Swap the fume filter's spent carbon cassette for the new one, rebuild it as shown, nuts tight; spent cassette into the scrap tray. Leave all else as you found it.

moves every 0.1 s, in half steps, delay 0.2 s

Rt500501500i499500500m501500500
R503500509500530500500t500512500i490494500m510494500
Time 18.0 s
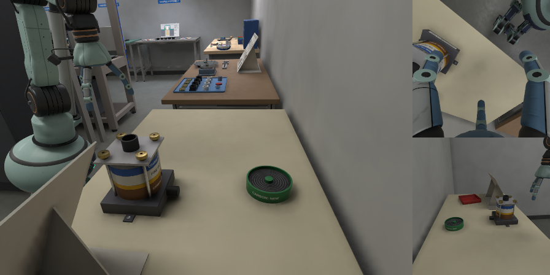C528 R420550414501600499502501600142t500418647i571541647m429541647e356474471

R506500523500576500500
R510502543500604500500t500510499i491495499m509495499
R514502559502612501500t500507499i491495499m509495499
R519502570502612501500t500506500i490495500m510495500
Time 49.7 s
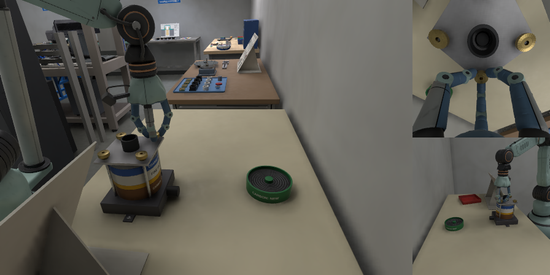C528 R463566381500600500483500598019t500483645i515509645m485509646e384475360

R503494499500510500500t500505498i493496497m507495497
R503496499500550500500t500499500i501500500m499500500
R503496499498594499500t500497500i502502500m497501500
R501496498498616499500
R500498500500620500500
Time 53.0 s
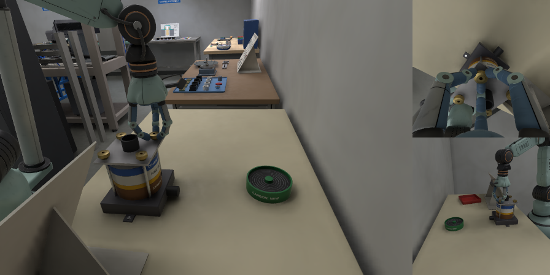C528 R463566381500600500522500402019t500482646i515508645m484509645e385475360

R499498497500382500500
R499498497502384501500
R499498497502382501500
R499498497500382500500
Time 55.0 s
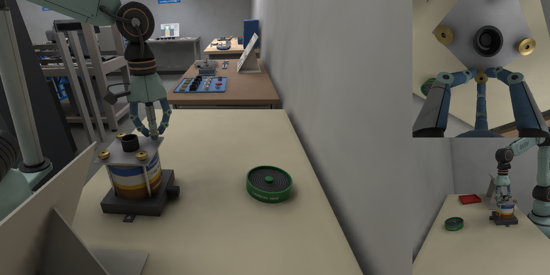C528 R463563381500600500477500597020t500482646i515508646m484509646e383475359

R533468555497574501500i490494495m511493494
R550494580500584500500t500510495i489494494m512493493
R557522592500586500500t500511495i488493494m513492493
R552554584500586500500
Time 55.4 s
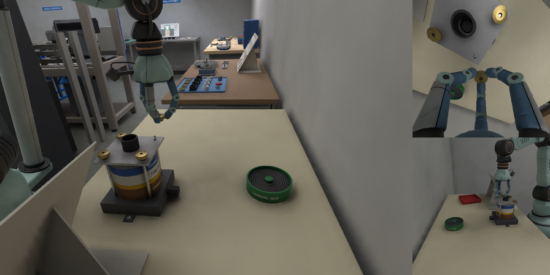C528 R470556392500600499527501596020t500482646i515509646m484509646e391476362

R544582572501588498500
R530602549501588498500t500510495
R517612528501586498500i489493494
R508614513501584498500
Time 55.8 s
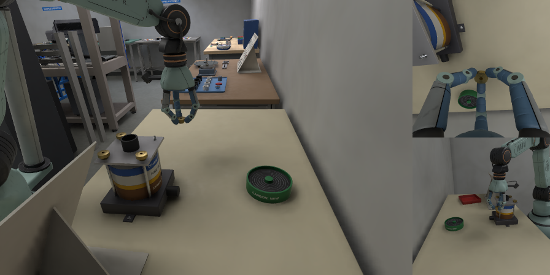C528 R479572407499600499579501561020t500482646i515509646m484509646e406483371

R502612504501586498500
R498604499501586498500
R498588499499578497500i489494494m512493493
R498558499499548497500
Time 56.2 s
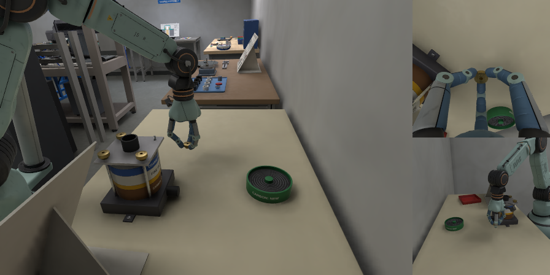C528 R481595409499600500600501502020t500482646i515509646m484509646e415488375

R498534499501518498500t500507497i492495496m509494496
Rt500502499i497498499m503498499
Rt500499500i501500500m499500500
R500500500t500497500i503502500m497501500
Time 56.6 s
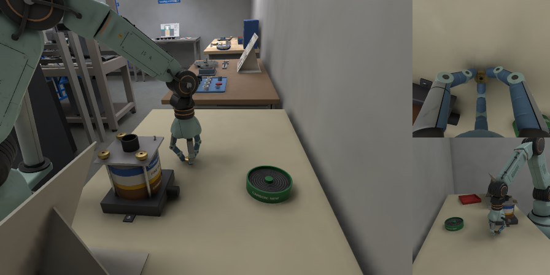C528 R480604409500600500598500480021t500482646i516509646m484510646e419490377

hold
Ri501501500
Ri501501500
Rt500499500i501501500m500501500
Rm500501500
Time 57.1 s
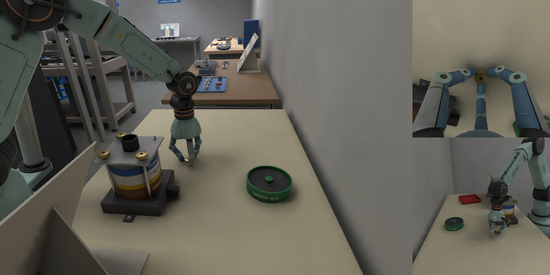C528 R480604409500600500598500480028t500478646i519511646m481511646e419490377

Rt500499500
Ri501501501
Rt500496501i504502501m496502501
hold
R500498500t500497500
R500494500
R500486500500502500500
R500464500500518500500
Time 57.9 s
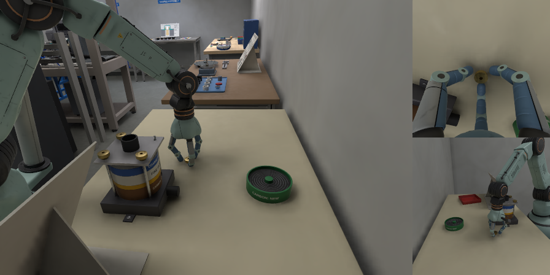C528 R480604409500600500598500480036t500474646i523513647m477513647e418490376

R500440500500538500500
R500414500500560500500
R499394497499576502500i498499499m502499499
R494388491499582502500t500504499i494497498m506497498
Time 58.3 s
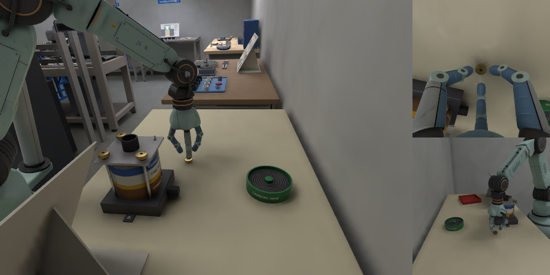C528 R480591409500600500589500455036t500474646i523513647m477513647e413486374

R485388483500586500500t500499500i499500499m501499499
R470392469500586500500t500503499i495497498m505497498
R455402452499586502500t500500501i502501501m498501501
R439426432499586502500
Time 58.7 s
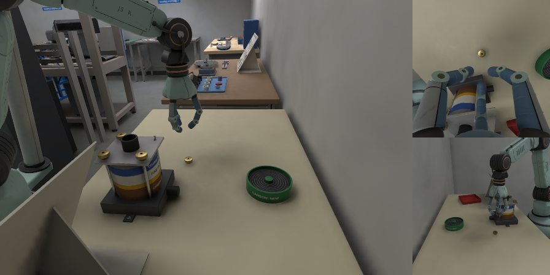C528 R477567405500600501546500411031t500475646i519511645m481511645e402480368

R426456416499586502500
R418480406497586501500
R411492402497586501500
R410500400499586502500
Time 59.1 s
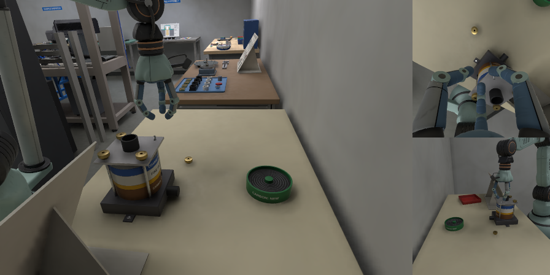C528 R462556388501600501483501402033t500476647i521512647m479512647e382475359

R414502405499586502500
R428502420498586503500
R447504439498584503500
R464514457496580502500
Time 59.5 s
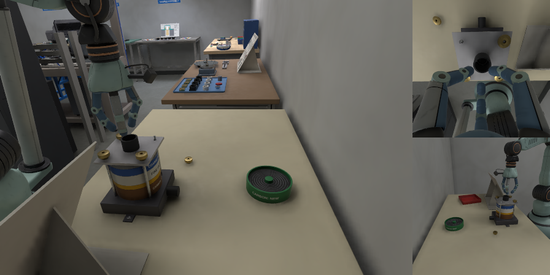C528 R444556369501600501427501432033t500476647i521512647m479512647e360474356

R475522469497574501500
R485516483499548502500
R493508493499522502500
R499504497499508502500
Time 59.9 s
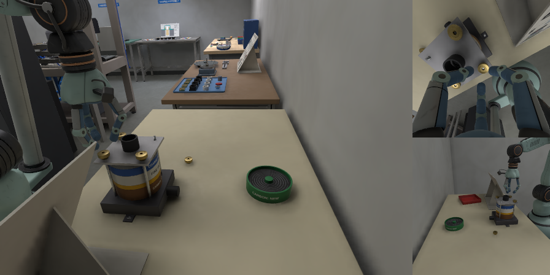C528 R438559362500600501403500476033t500476647i521512647m479512647e354474359

hold
hold
hold
R499514502
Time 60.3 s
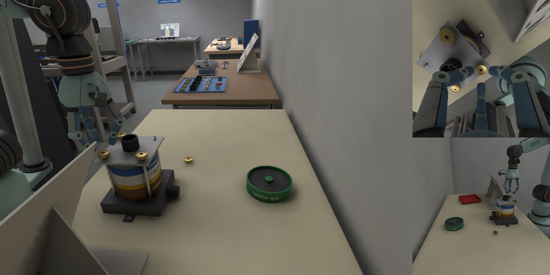C528 R437559361500600500402500480033t500476647i521512647m479512647e354474359

R499530502
R502536501
R500534500498500499500t500506500i496498500m504498500
R500520500
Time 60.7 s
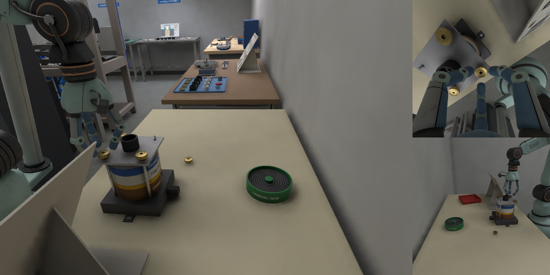C528 R437564362499600500402499479033t500476647i521512647m479512647e356474359

Rt500506500i496497500m504497500
R500500500i496497500m504497500
Rt500507497i492495496m508495496
Rt500515492i483490490m518490489
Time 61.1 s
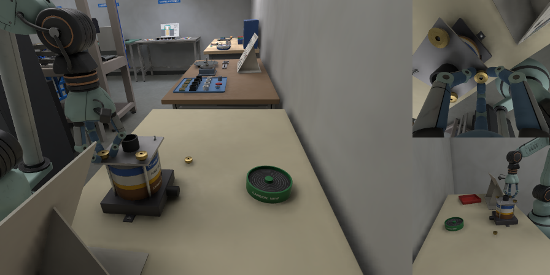C528 R437567362500600500402500479023t500481647i517510647m482510647e357474359

R500500500500496500500t500520489i478488485m523487485
R500500500500482500500t500518490i480489487m521488486
R500498500501466498500t500516491i482489488m519489488
R498498499501452498500m520489488
R498498499500448500500i482488488
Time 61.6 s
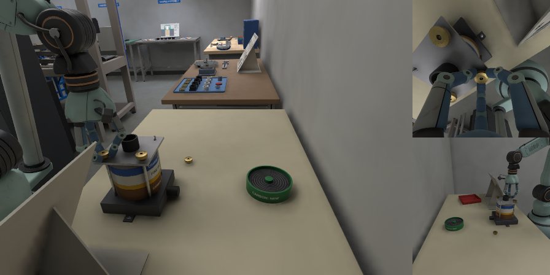C528 R438567362500600500404500471019t500483646i515509645m484509646e356474359

R500498500500466500500t500517491
R500498500500486500500t500520490i479487486m523487485
Rt500517492i482489489m520489488
hold
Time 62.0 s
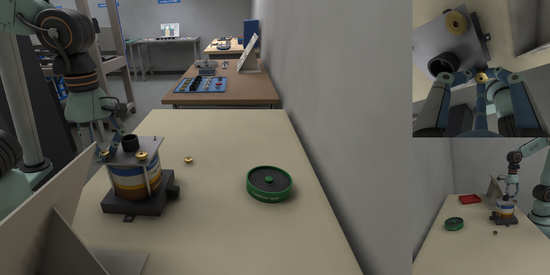C528 R438567362501600500417500444019t500483646i515508645m484509646e356474359

Rt500517491
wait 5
R498496499500452500500
R498496499502404501500t500516492
R500498500502384501500t500517491m521488487
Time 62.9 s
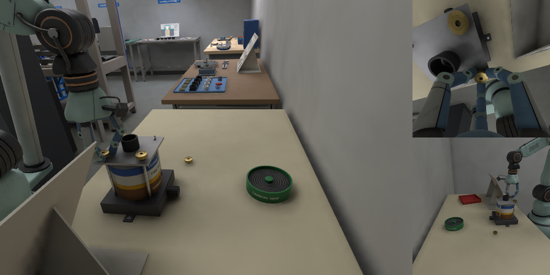C528 R438567362501600500419500441019t500483646i515509645m484509646e356474359

R500498500500380500500t500520489i479487486m523487485
R498496499500380500500t500521488i477486484m525485482
R498496499500384500500t500522487i476485483m526485481
R498498499502384501500m526485482
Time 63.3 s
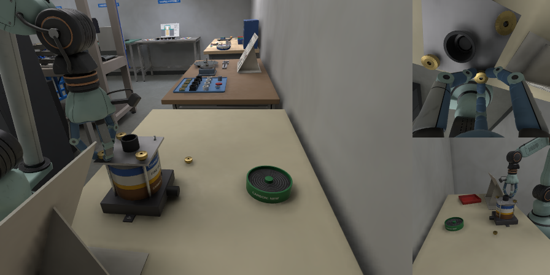C528 R437567362500600500492500400019t500483646i515508645m484509646e356474359

R498496499502384501500
R500496500502384501500m525485482
R500496500501384498500
R501496498501384498500
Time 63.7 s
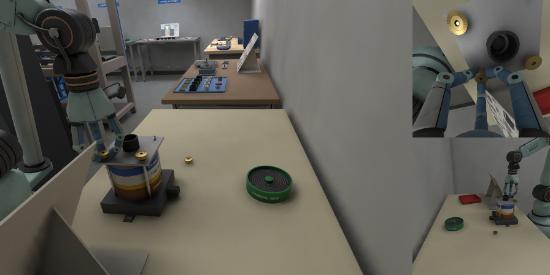C528 R437567362500600500572500430019t500483646i516508645m485509645e357474359

R500498500500382500500
R500498500499382502500
R501496498499382502500
R500496500499382502500
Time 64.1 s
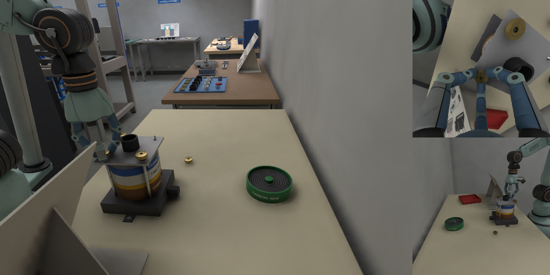C528 R437567362500600501600500509019t500483646i515509645m485509645e356474359

R500498500500382500500
R500498500500382500500
R500496500500380500500
R500496500502382501500
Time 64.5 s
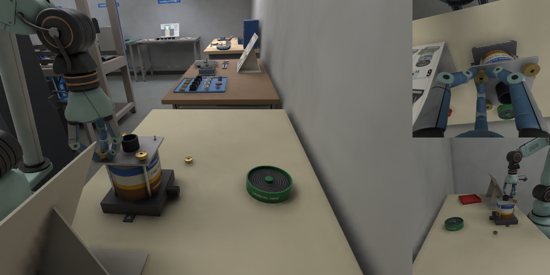C528 R437567362500600500557500582019t500483646i515509645m485509645e356474359

R500496500502384501500
R500498500500384500500
R502498501500390500500t500521488i477482483m527488482
R500498500500432500500t500519490i480484486m524488485
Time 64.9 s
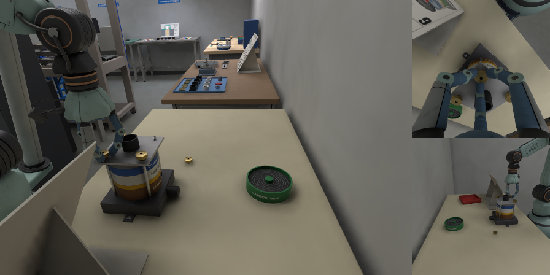C528 R437567362500600500472500596019t500483646i514510645m483507646e356474359

R500498500500474500500t500520489i478484484m525487483
Rt500519490i479486486m523486485
Rt500515493i484489490m518489489
R500496500t500511495i487492493m513492493
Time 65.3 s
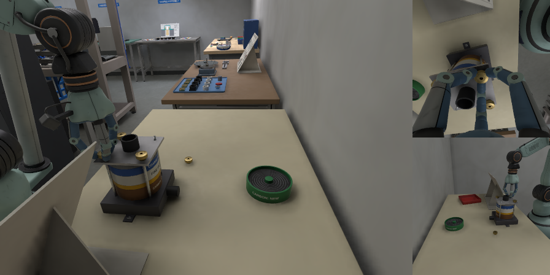C528 R437567362500600500436500577019t500483646i516508646m485509645e356474359

R498490499t500504498i495497498m505497498
R498486499500508500500t500499500i501500500m499501500
R498482499498548499500t500497500i502501500m498501500
R498484499498594499500i502501499m498501499
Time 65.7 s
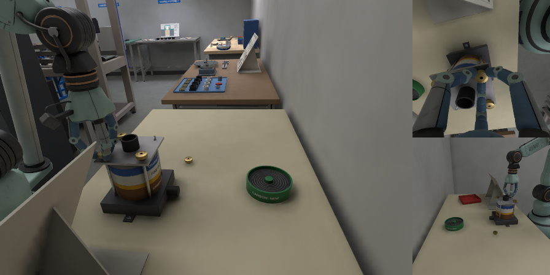C528 R437566362500600500436500577021t500482646i516508646m484510646e356474359

R500494500499616502500
R500500500499618502500t500498500i502502500m498501500
R500500500500618500500t500498500i502502501
R500500500500618500500t500498500m498501501
